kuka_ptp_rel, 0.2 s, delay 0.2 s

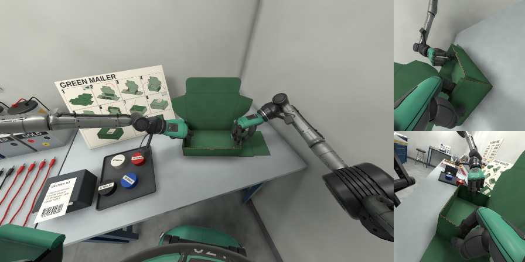R joints 55 22 -38 55 93 -97 -73, 503 -118 41, -31 17 -94, -9 97 21, 0, tips 19 39 123, 22 51 126, 5 47 122, -10 40 60, -17 32 72. L joints 94 60 -116 110 100 -14 -59, 493 128 45, 46 -8 -89, -7 99 -13, 4, tips 15 -41 122, 23 -60 125, 7 -60 125, -10 -43 56, -22 -42 51. Torso joints 259. Base. Head 8 42. Camera 127 12 510, 66 10 -74, 14 -99 -1

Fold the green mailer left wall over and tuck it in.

R: PTP_REL {A1 0.18, A2 -0.19, A3 -0.07, A4 -0.40, A5 -0.06, A6 -0.01, A7 -0.12}
L: PTP_REL {A1 -0.41, A2 -3.70, A3 1.74, A4 -4.92, A5 5.38, A6 -7.04, A7 0.52}
L: GRIP(0.4)
L: SET_middle({middle_x -0.8, middle_y 2.1, middle_z -1.2})
